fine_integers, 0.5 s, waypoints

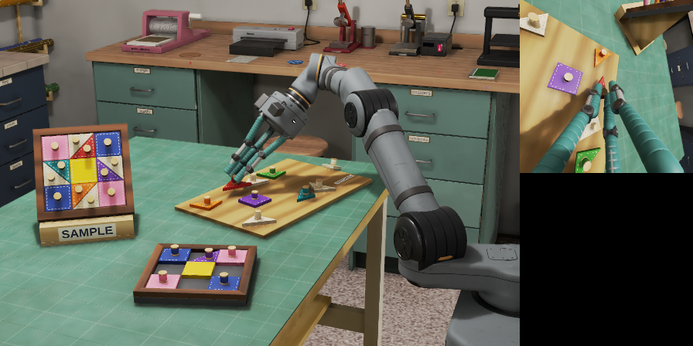R 679 -153 60, 51 52 -69, 48 50 72, 17. Camera 7 1317 641, 36 -87 -34, -93 -38 -2
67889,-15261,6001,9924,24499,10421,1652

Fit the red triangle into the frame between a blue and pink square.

66981,-8519,8133,12492,22631,9587,32
